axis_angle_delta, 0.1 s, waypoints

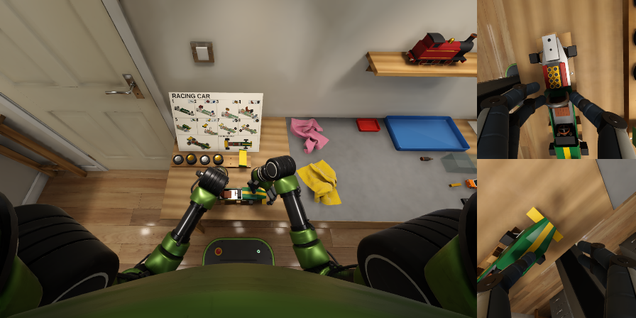R 340 -99 891, -28 -9 -96, -57 -78 24, 64, tips 0 -41 145, 12 40 146, -12 40 146. L 364 96 890, -8 16 -98, 96 -25 -12, 40, tips 0 29 146, 12 -33 147, -12 -23 149. Base. Head 0 62. Camera 96 0 1684, 47 0 -88, 0 -100 0

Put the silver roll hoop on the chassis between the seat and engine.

right rotation: -0.05 -0.50 0.86 0.4; gripper: 6.4; thumb: 0.0 -0.1 0.0; middle: 0.0 0.0 0.0
left position: 0.0 0.0 0.3; rotation: 0.00 -0.21 0.98 0.5; gripper: 4.6; thumb: 0.0 0.4 0.0; index: 0.0 -0.4 0.0; middle: 0.0 -0.3 -0.1
base: 0.0 0.0 0.0
head: -0.4 -0.2
